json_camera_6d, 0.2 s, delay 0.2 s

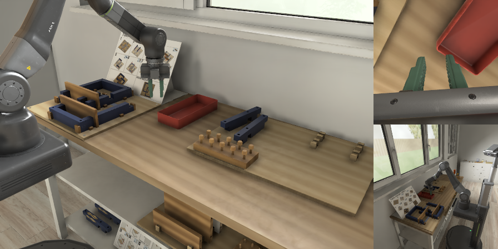R -122 -123 1344, 0 89 45, 100 0 0, 30. Base. Camera 609, 0 -90 -44
{"arm": {"position": [-0.122, -0.123, 1.344], "rotation": [-0.004, -0.451, 0.892, 1.000, -0.003, 0.003], "gripper": 0.030}, "base": [0.000, 0.000, 0.000]}

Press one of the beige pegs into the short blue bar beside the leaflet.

{"arm": {"position": [-0.060, -0.088, 1.269], "rotation": [0.234, -0.436, 0.869, 0.972, 0.107, -0.207], "gripper": 0.030}, "base": [0.000, 0.000, 0.000]}
